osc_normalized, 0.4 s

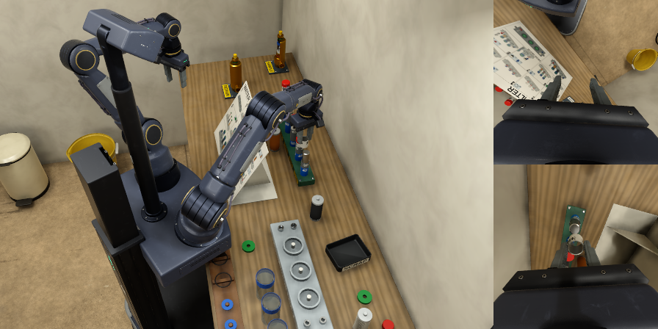R 578 -66 208, 0 1 -100, -99 12 1, 31. L 264 302 394, 0 0 -100, -35 94 0, 56. Base. Camera -315 -980 1416, 39 56 -73, 81 -58 -2

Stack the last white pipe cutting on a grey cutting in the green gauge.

[0.007, -0.011, 0.003, 0.000, 0.001, -0.061, 0.99, 0.000, 0.000, 0.000, 0.000, 0.000, 0.000, -0.02, 0.000, 0.000, 0.000]
